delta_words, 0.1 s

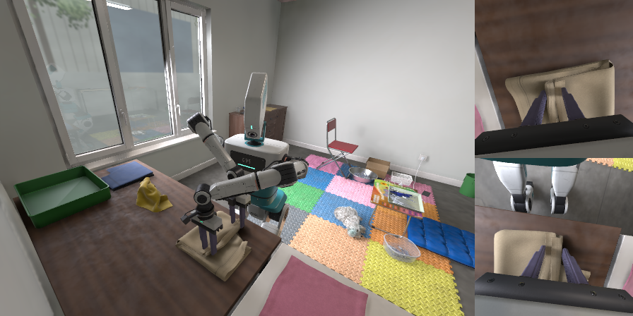R 25 681 745, 7 100 -6, 79 -9 -61, 44. L -92 679 589, 7 100 -5, -79 9 61, 40. Base. Camera 1478, 1 41 91, 100 -3 0

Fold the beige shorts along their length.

R left 6 up 7 tipnear 4 tipright 5 open 23 L left 1 up 6 away 6 tipnear 4 tipright 5 open 25 B500500500
